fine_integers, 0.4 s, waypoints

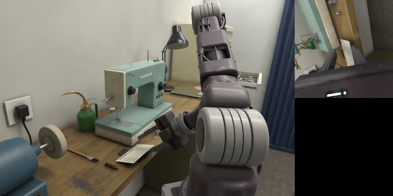R 471 22 40, 57 52 -64, -49 -41 -77, 46. Camera -117 195 406, 91 -27 -31, -27 -96 3
47113,2172,3984,-20942,9616,-4211,4581

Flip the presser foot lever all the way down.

45523,972,3984,-20952,9624,-4194,4581
